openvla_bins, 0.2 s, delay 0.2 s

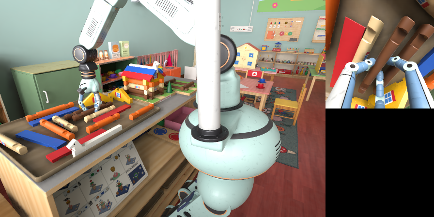R -327 1 867, -1 92 39, -83 -22 50, 29, tips 0 -19 148, 21 13 147, -21 12 147. Base. Camera 1197, 1 -92 -40

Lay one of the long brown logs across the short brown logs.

130 99 118 128 128 128 26 128 128 128 128 128 128 128 128 128 128 128 128
